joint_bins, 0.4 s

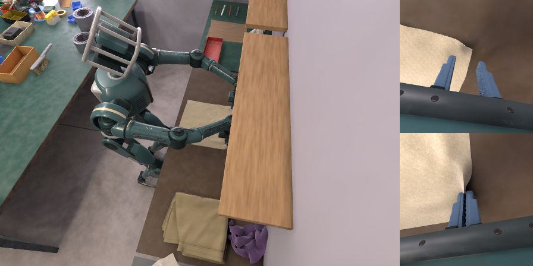R joints 83 4 -100 44 93 -78 -49, 592 -54 793, -1 0 -100, 100 -1 -1, 2. L joints 83 20 -92 47 88 -83 -61, 618 197 816, 0 0 -100, 100 2 0, 36. Torso joints 328. Base. Camera 543 -713 1929, -9 52 -85, 99 17 0

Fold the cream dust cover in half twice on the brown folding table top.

128 128 128 128 128 128 128 9 124 135 128 135 125 133 128 83 128 128 128 128
